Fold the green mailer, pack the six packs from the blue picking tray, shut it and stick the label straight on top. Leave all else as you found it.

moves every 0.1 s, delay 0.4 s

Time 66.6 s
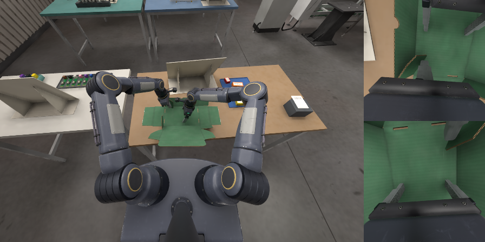C560 R503692371474596500499500600108e575596333 L477684383526597501502501400000e427581329 E500560

L471498506497487501508
L480499494496474503525
L485498488495467504500
L486498486495466504535
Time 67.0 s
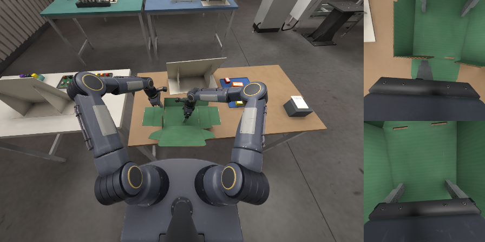C560 R503693371474597500499500600108e575596333 L462680382526597501502501400000e417578324 E500560

L486499486495465504500
L486500486495466504540
L486502486494465504530
L487504486494465504535
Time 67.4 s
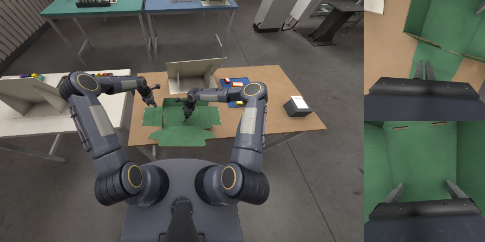C560 R503693371474597500499500600108e575596333 L452679382522597503531496405006e416574322 E500560

L489507486494466504500
L491511487495466503526
L493514489495466503500
L495517491495467504512
